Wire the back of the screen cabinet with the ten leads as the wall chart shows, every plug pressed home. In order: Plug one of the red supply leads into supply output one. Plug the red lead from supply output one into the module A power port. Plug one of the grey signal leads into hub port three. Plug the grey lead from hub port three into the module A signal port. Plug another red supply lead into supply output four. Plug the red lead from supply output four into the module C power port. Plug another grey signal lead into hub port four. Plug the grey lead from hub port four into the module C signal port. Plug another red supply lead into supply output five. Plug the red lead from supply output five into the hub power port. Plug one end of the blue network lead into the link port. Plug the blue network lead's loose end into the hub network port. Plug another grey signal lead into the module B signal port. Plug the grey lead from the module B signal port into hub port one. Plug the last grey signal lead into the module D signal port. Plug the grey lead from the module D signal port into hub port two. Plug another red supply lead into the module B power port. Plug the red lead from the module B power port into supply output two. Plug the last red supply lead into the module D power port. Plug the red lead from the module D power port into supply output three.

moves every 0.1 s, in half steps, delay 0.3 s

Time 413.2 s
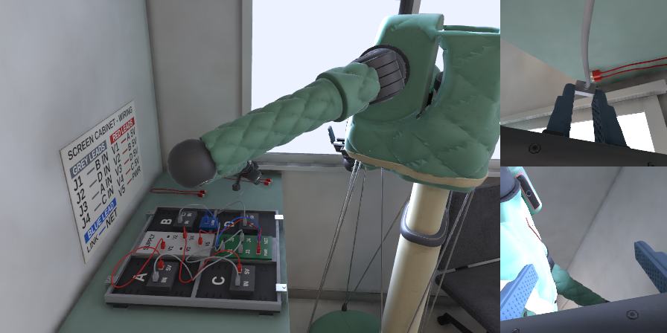C524 R601618613460414469421514560110e746635623 L511671595530570565426474562021e470583446

L484474453508558542500e498448482
L484474453507560540500e501452478
L484476455509560537500e503458478
L485478452508562535500e505460477
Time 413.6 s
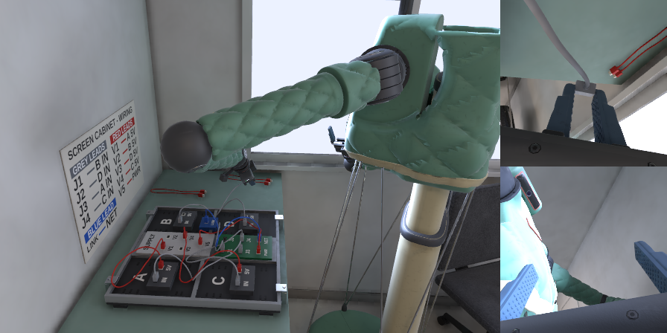C524 R601618613460414469421514560110e746635623 L506666584530577556474450583021e469571441

L485478452510562535500
L485476450510566535500
L484482448509566531500
L482484449507566527500
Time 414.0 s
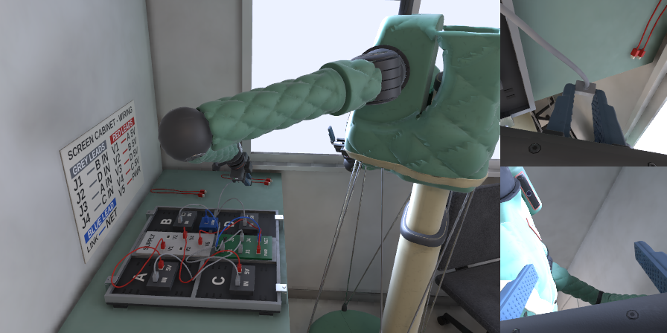C524 R601618613460414468421514560110e746636623 L503662576531581550518444581021e470562436

L482486447509568526500e512476475
L482486447510568524500
L483488445510568522500
L483490445511570519500
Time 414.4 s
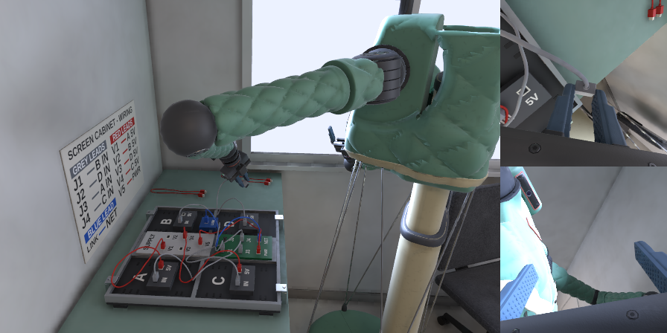C524 R601618613460414468421514560110e746635623 L499658563533586539568450553021e474557429

L483494445512570515500
L483496445513570512500e514490478
L482498443514570510500e512492485
L483500445515570507500e511496488
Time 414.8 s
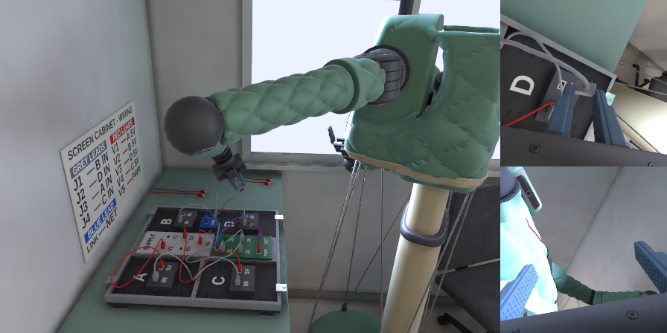C524 R601618613460414468421514560110e746635623 L495656553535588531590459516021e477554422

L485504444516572503500e509500488
L485504444517570500500e509500488
L484506442518568498500e510502486
L482504443522568497500e509500488
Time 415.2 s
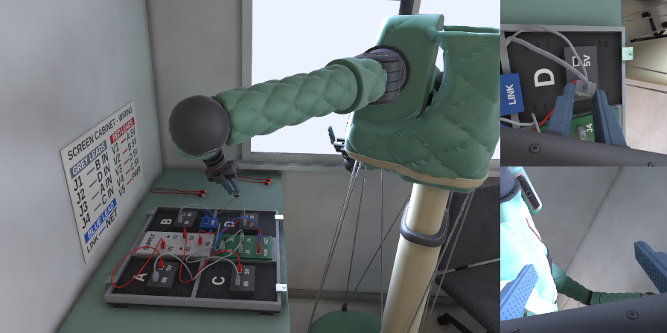C524 R601618613460414468421514560110e746636623 L490656540542589519586468461021e481552417

L484506442525570493500
L485504446526566489500
L485504444527566486500
L485506450527560486500
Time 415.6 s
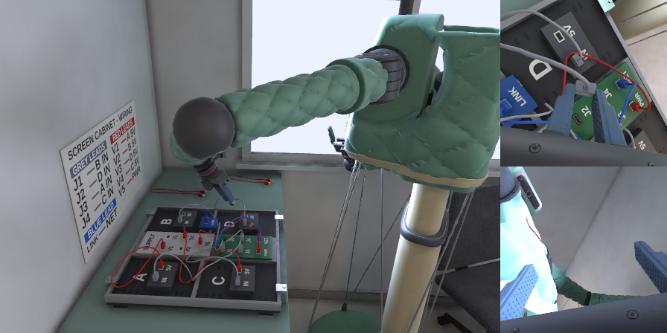C524 R601618613460414468421514560110e746636623 L486658528550586509556476421021e483552414

L487510458527554486500
L494526470519536489500e491508512
L498544482509520495500
L499556492
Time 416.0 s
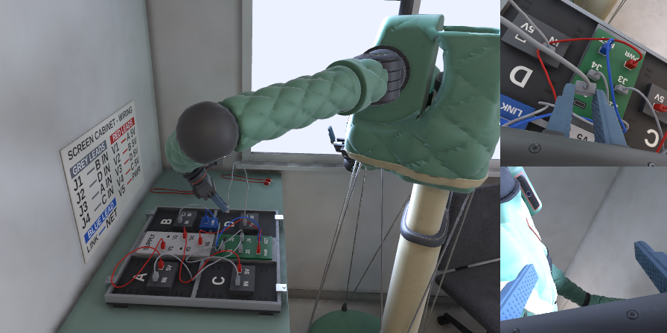C524 R601618613460414468421514560110e746636623 L483659517559581500513491401021e485554412

L501562497500502500500
L502560499
L504550501
L504530501
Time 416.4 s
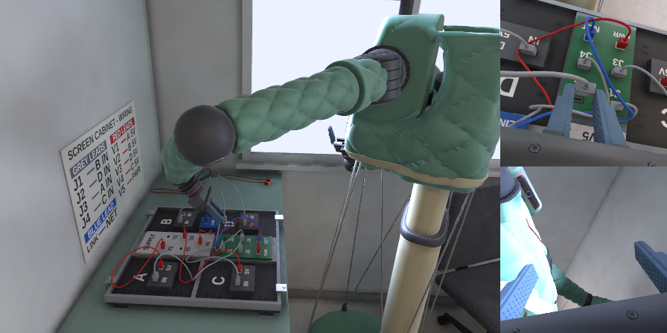C524 R601618613460414469422514560110e746636623 L481668512563577496495499400021e483557415

hold
hold
hold
hold
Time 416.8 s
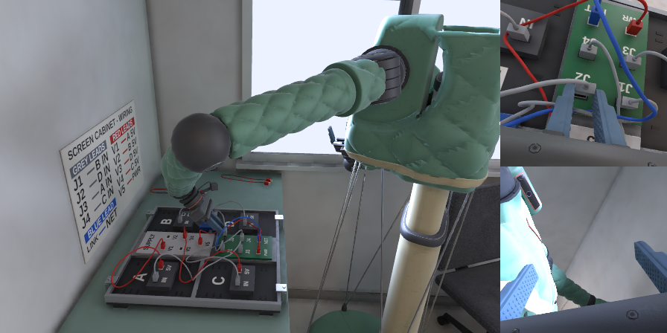C524 R601618613460414468421514560110e746635623 L481679512564577496495499400021e481561419

hold
L501498502
hold
L501496502
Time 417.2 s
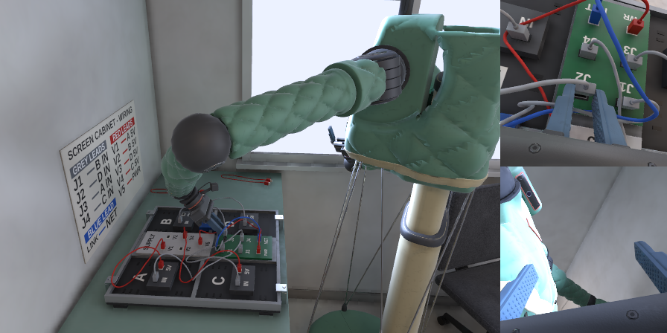C524 R601618613460414468421514560110e746635623 L481678512563577497495500400021e481561419

hold
hold
L504498501501500504500
L504508501503502520500e504488492
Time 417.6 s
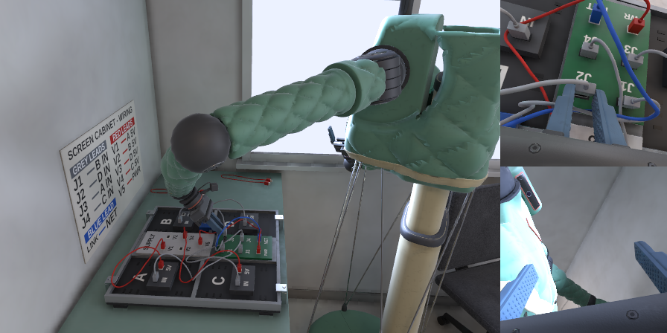C524 R601618613460414468421514560110e746635623 L481679512563577496495499400021e481561419

L506518500502502535500
L505516502502502529500
L505510502
L507504502500500500500
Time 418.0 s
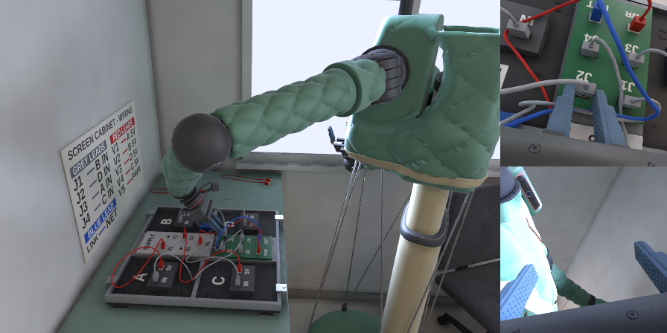C524 R601618613460414468421514560110e746635623 L481679512559581497495500400021e481560418

L511504500501498496500
L511504500500500487500
L506506500499500479500
L503508501499500479500
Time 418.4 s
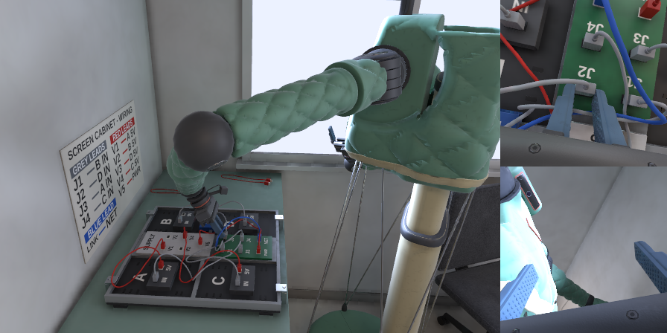C524 R601618613460414468421514560110e746636623 L482682513549587497494500400021e482560417

L499510503499500484500
L496510501499500492500
L496512499
L499512498
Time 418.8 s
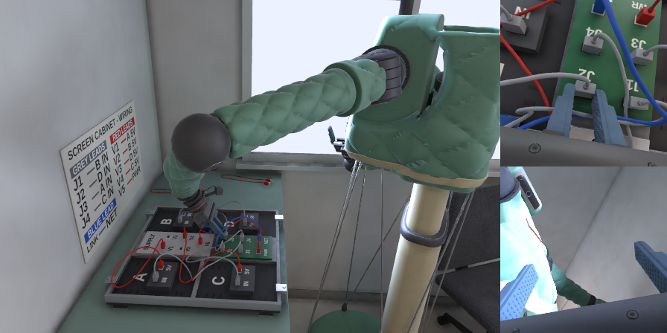C524 R601618613460414468421514560110e746636623 L482683513559581497494500400021e480562420

L503510497
L506506500
L507508502
hold
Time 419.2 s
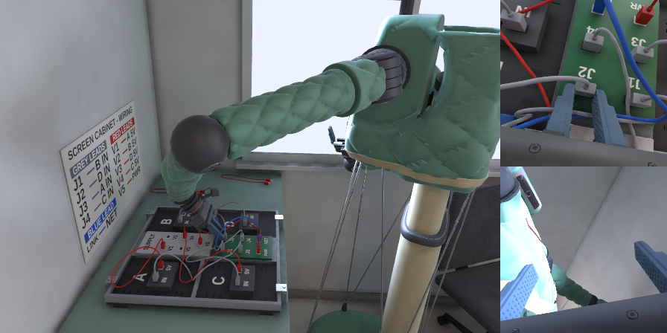C524 R601618613460414469421514560110e745636623 L481684513563578497494500400021e479563421

L504506501
L504504501
L504500501
hold
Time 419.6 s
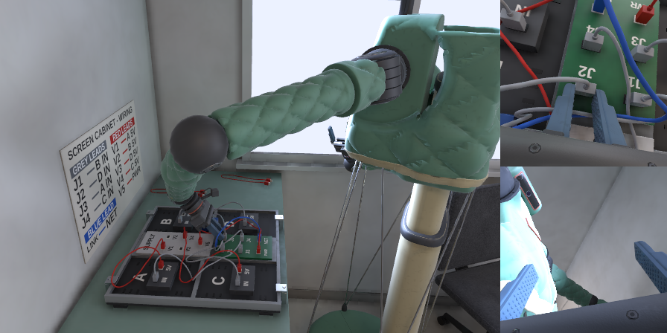C524 R601618613460414468421514560110e745636623 L481684513563578496494500400021e479563422

hold
hold
L504500501501500502510
hold
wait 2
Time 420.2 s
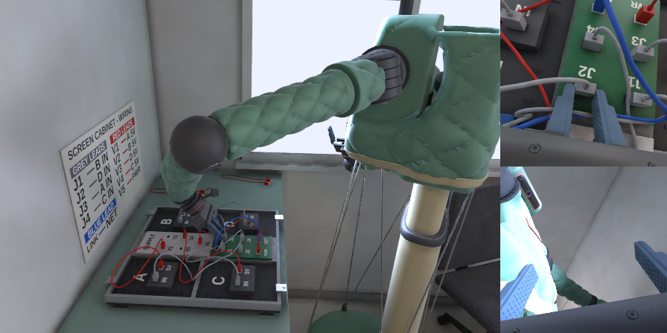C524 R601618613460414468421514560110e746636623 L481684513562578496494500400021e479563421

hold
hold
L490480501
L475460502
L463444502e497476499
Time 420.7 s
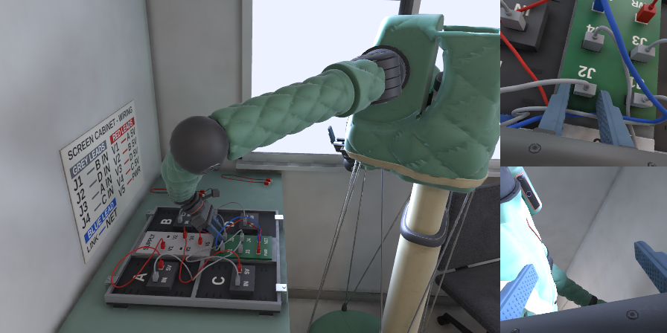C524 R601617613460414468421514560110e746635623 L481684513562579497494500400031e480563421

L459440504
L457432504
L460428506497498499500
L459420516492492501500
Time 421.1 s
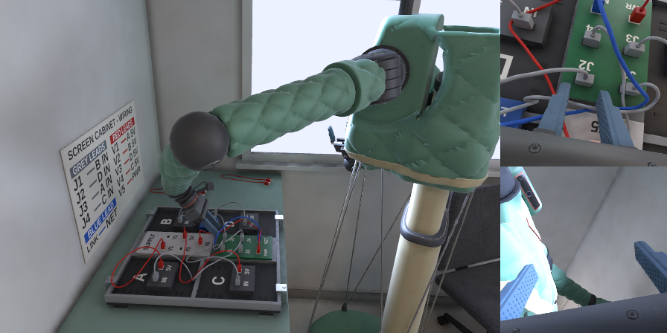C524 R601617613460414468421514560110e746635623 L476677513561579497494501400031e480560420

L463418534484484501500e481474524
L472436565468470500500e458476557
L478456590456456501500
L485472603448450501500
